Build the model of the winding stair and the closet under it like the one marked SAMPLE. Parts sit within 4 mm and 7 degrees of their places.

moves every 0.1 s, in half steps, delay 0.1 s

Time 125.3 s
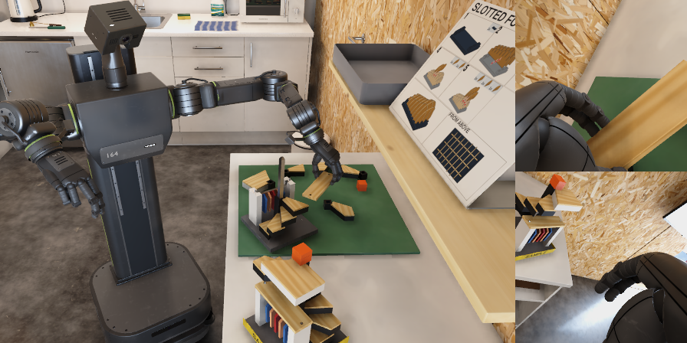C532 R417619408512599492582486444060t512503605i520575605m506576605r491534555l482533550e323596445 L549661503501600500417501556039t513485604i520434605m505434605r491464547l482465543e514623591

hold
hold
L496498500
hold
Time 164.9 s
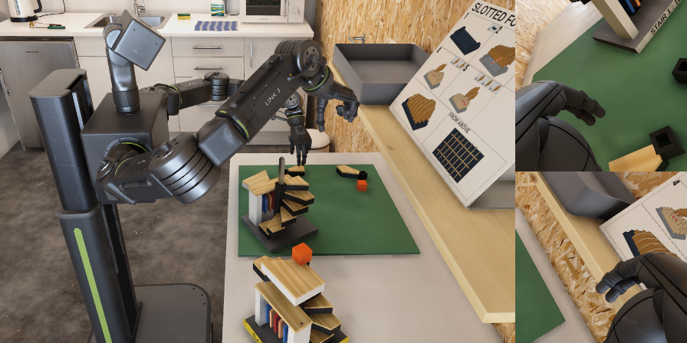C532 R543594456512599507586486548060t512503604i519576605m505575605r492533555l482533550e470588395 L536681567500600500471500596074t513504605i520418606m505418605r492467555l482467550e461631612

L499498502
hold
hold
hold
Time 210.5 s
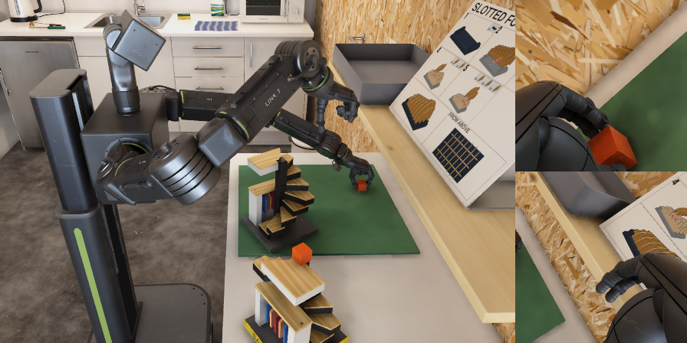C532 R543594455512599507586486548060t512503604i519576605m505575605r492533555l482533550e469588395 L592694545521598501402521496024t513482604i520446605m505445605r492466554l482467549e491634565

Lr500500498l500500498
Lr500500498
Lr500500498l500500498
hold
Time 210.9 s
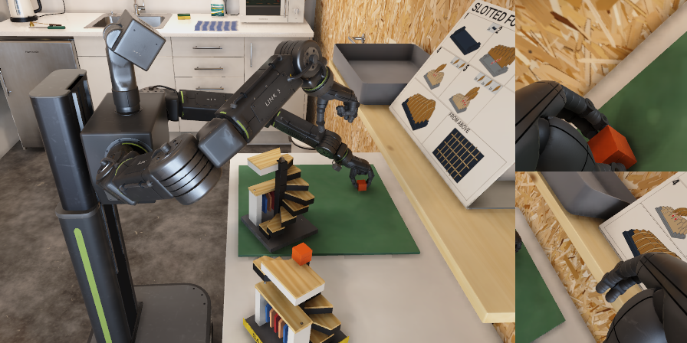C532 R543594455512599507586486548060t512503604i519576605m505575605r492533555l482533550e469588395 L592694545521598501402521496023t513481604i519446605m505446605r492466551l482467546e491634565

Lr500500498l500499498
L496482500
L494462499
L477438487500508500500m500509497r499499498l500499499e497450536
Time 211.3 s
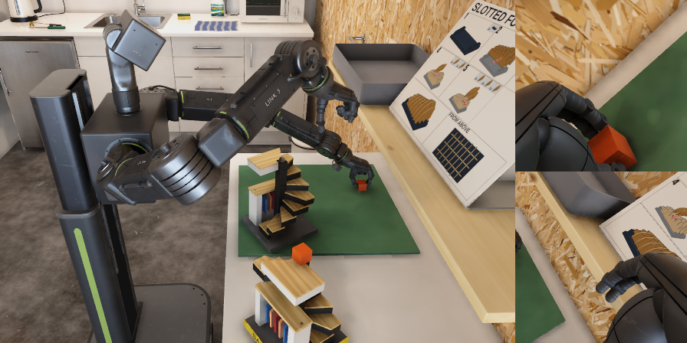C532 R543594455512599507586486548060t512503604i519576605m505575605r492533555l482533550e469588395 L592694545521598501402521496023t513481604i519446605m505446605r492466549l482466544e491633565

Re503500504 L454422472499516502500e489426557
L430412456500526504500e481416569
L411412445499532506500e474416570
L401412438501538507500
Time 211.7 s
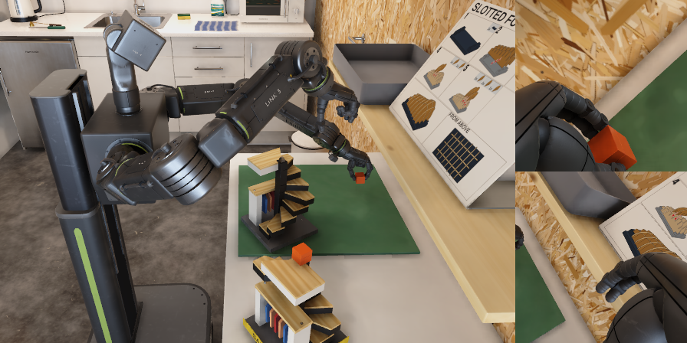C532 R543594455512599507586486548060t512503604i519576605m505575605r492533555l482533550e469588395 L588683541521598500402521503023t513481604i519446605m505446605r491465548l482465543e490623573

L398414435500538509500
L396414434500540509500
L396414434500540509500
L397414432501540507500t501479493r500499499e472444527
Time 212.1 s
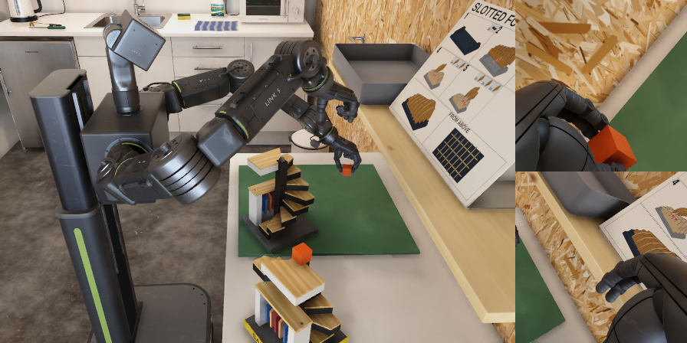C532 R543594456512599507586486548060t512503604i519576605m505575605r492533555l482533550e469588395 L572669530517599497404517522023t513481604i519446605m505446605r491465548l482465543e484611582

L397414432501540507500e474444519
L397414432503540508500
L399414433503540508500
L399414433503540508500
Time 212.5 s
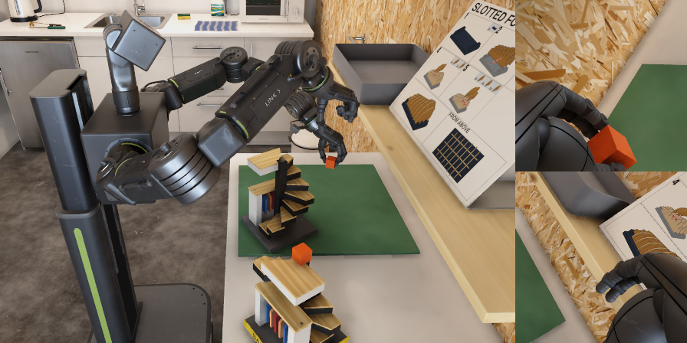C532 R543594456512599507586486548060t512503604i519576605m505575605r492533555l482533550e469588395 L556655519513599494411514543023t512481604i519446605m505445605r491464547l482465543e480602587

L400414431503538508500
L398414430504538506500
L398414430504540506500e489462486
L399414433504540506500e491462482
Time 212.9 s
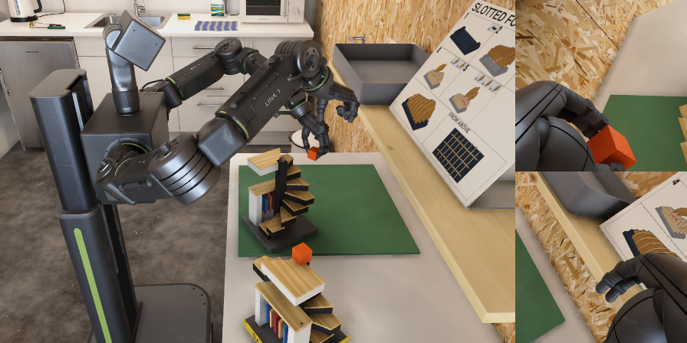C532 R543594456512599507586486548060t512503604i519576605m505575605r492533555l482533550e469588395 L541642508508600494421510561023t512481604i519446605m505445605r491464547l482465543e477596587

L399416433504540506500e493464477
L406430436504540506500e498474475
L416454443505540504500
L439490461505532504500
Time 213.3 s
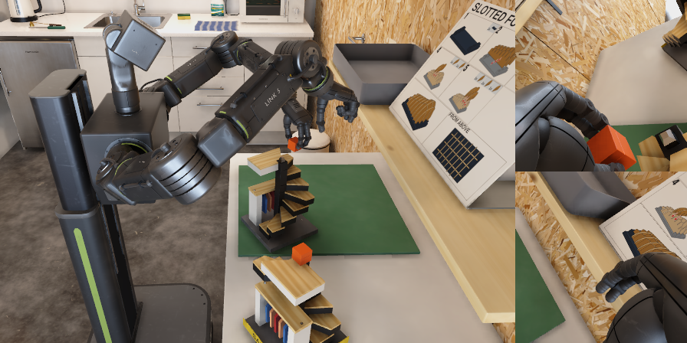C532 R543594455512599507586486548060t512503604i519576605m505575605r492533555l482533550e469588395 L525629497504600495436506576023t512481604i519446605m505445605r491464547l482465543e475589584

L464524477503522504500
L484534492
Lt501479494
hold
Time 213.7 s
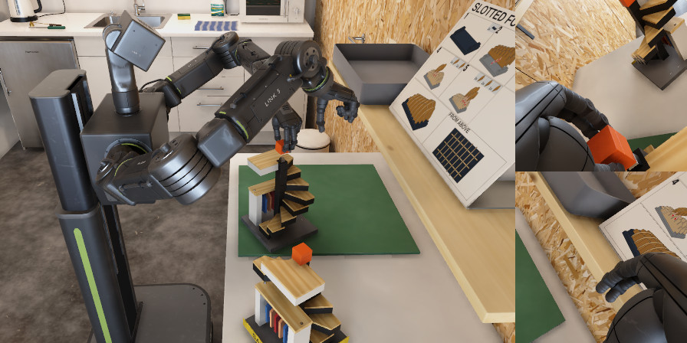C532 R543594455512599507586486548060t512503604i519576605m505575605r492533555l482533550e469588395 L518629491502600497448503585023t512481604i519446605m505445605r491464547l482465543e477590582

hold
hold
hold
hold
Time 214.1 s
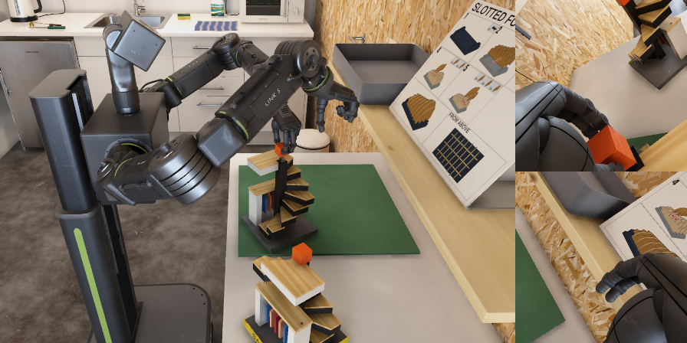C532 R543594455512599507586486548060t512503604i519576605m505575605r492533555l482533550e469588395 L518631492501600497448503585023t512481604i519446605m505445605r491464547l482465543e477591582

hold
L499500502
L501500503
hold
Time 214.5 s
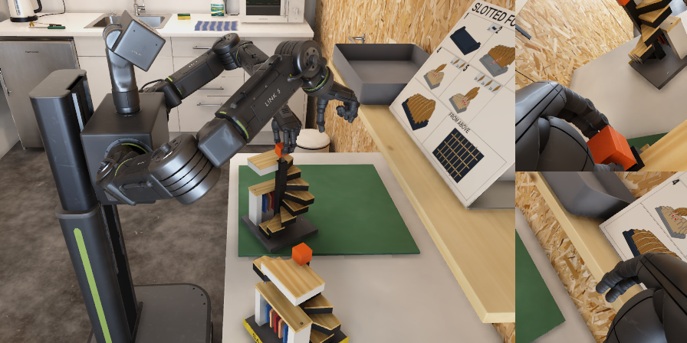C532 R543594455512599507586486548060t512503604i519576605m505575605r492533555l482533550e469588395 L518631492501600497448503585023t512481604i519446605m505445605r491464547l482465543e477591582

hold
hold
L497498501
hold
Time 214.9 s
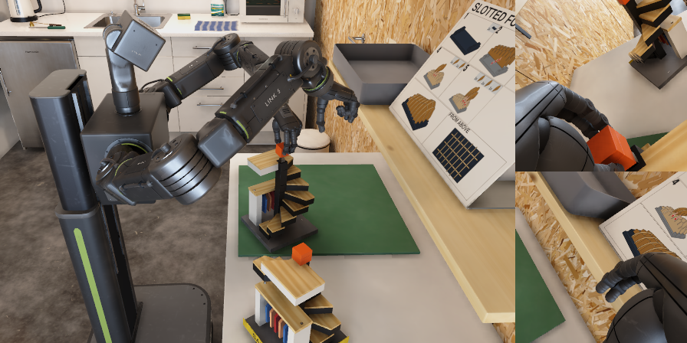C532 R543594455512599507586486548060t512503604i519576605m505575605r492533555l482533550e469588395 L518631492501600497448503585023t512481604i519446605m505445605r491464547l482465543e477591582

hold
L497504501492498494500
L497508501485496491500
L495516502483496490500
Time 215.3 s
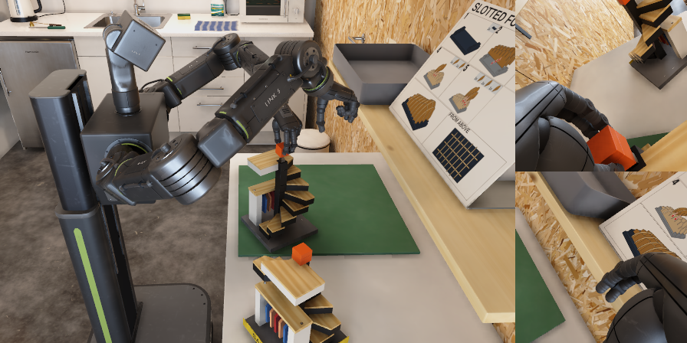C532 R543594455512599507586486548060t512503604i519576605m505575605r492533555l482533550e469588395 L518631492502600496448504585023t512481604i519446605m505445605r491464547l482465543e477591583

L495520502
L495524502493500497500
L497524501
L497518501
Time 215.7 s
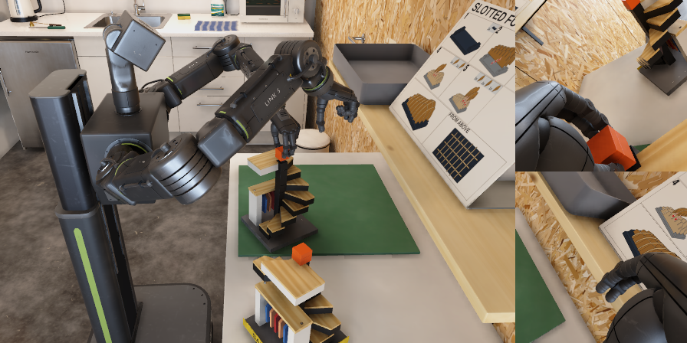C532 R543594456512599507586486548060t512503604i519576605m505575605r492533555l482533550e469588395 L518634491507599489447513584023t512481604i519446605m505445605r491464547l482465543e476593586

Le501498498
hold
hold
hold
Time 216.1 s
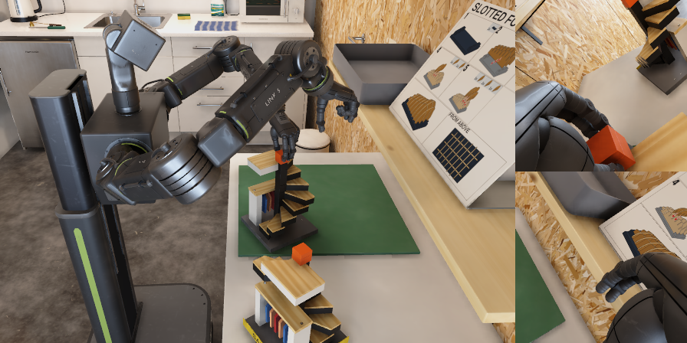C532 R543594456512599507586486548060t512503604i519576605m505575605r492533555l482533550e469588395 L518636492507599488447514584023t512481604i519446605m505445605r491464547l482465543e476594586

hold
Lt502482496i499510497m500509497
L498502499t501493499i500504499m500504499
Lt500501500i500499500m500499500
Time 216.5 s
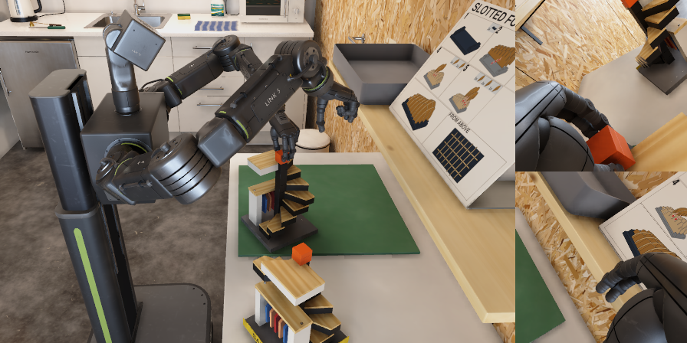C532 R543594456512599507586486548060t512503604i519576605m505575605r492533555l482533550e469588395 L518636491507599488447514584023t511481604i519446605m505445605r491464547l482465543e476593586

L497498501
L497482501t500501500i500498500m500498500
L493462506t500501500i500497500m500497500
L471446520502500501500t500504500i500495500m500495500r500500501
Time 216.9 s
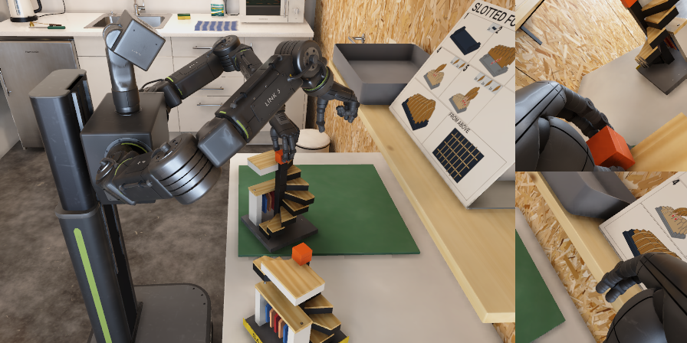C532 R543594455512599507586486548060t512503604i519576605m505575605r492533555l482533550e469588395 L518636491507599488447513584027t511484604i519444606m505444605r491464547l482465543e476593586

L444440540505500503500t501508500i500489500m500489500r500502502l500501503
L418442557507500503500t501512500i500485500m500485500r500502505
L404446568509500504500t501511500i500485500m500486500r500501504l500502505e438474557
L396448571511500505500t501507500
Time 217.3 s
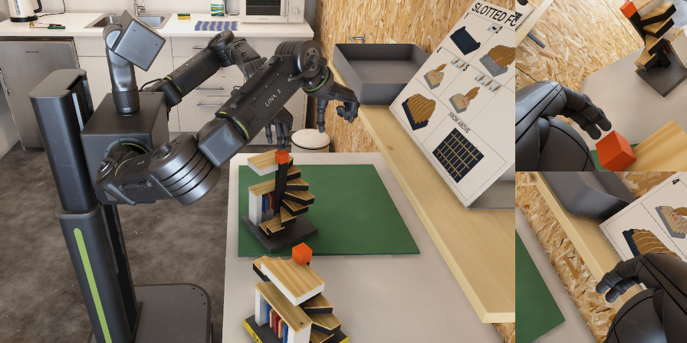C532 R543594455512599507586486548060t512503604i519576605m505575605r492533555l482533550e469588395 L511627496506599490447511584045t512491604i520434606m505433606r491466549l482466545e471590591

L394452572510500507500r500500502l501501503
L396452571512500508500
L400454568510500507500r500500502
L416462558510500507500t500499500r500500502l500500501
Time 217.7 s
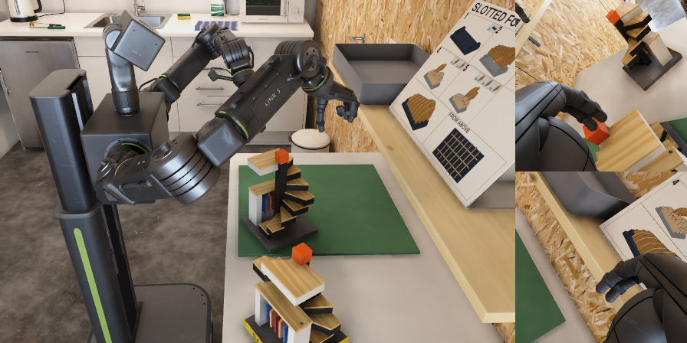C532 R543594456512599507586486548060t512503604i519576605m505575605r492533555l482533550e470588395 L497620506504600495447507584060t513498604i520424606m505425605r492466553l482467549e460587600

L435470545
L459482527r500500502e473496516
L479490512504500502500r500500501
L491496505
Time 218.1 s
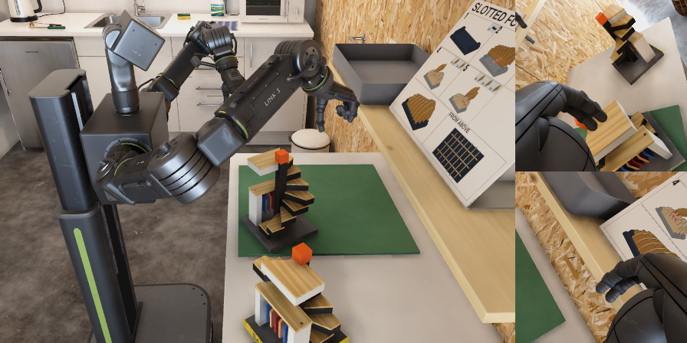C532 R543594456512599507586486548060t512503604i519576605m505575605r492533555l482533550e470588395 L483614515501600499446501584060t513497604i520424606m505425605r492466555l482467550e452587606

hold
hold
hold
hold
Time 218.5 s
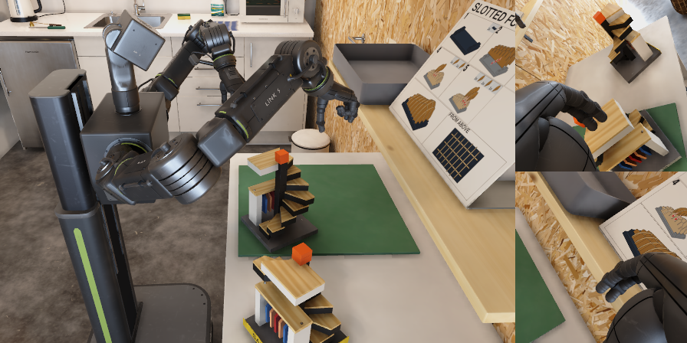C532 R543594456512599507586486548060t512503604i519576605m505575605r492533555l482533550e470588395 L482614516501600500446500584060t513497604i520424606m505425605r492466555l482467550e451586606

hold
hold
hold
hold
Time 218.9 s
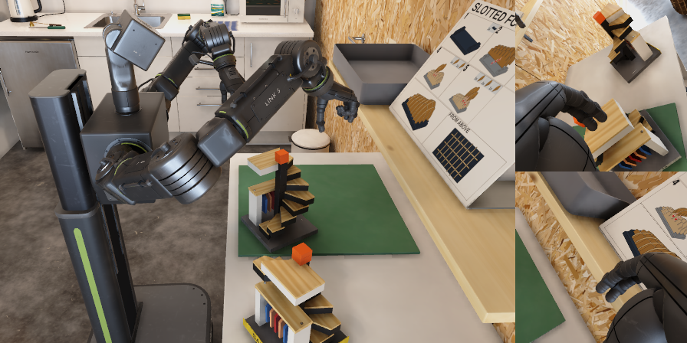C532 R543594456512599507586486548060t512503604i519576605m505575605r492533555l482533550e470588395 L482614516501600500446500584060t513497604i520424606m505425605r492466555l482467550e451586606

hold
hold
hold
hold
